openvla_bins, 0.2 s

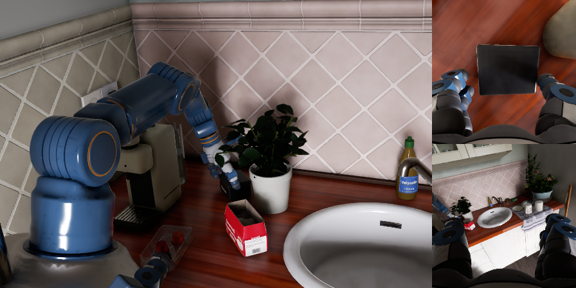R -18 165 535, 72 -26 65, 68 45 -57, 115, tips 0 -72 116, 15 70 117, -15 70 117. L 31 94 1560, 38 85 36, 35 22 -91, 100, tips 0 61 116, 15 -61 118, -15 -61 118. Camera 740, -8 -92 -38

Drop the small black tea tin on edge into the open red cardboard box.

128 128 128 128 128 128 255 128 128 128 128 128 128 128 128 128 134 137 130 133 128 124 204 128 128 127 128 129 127 128 129 127
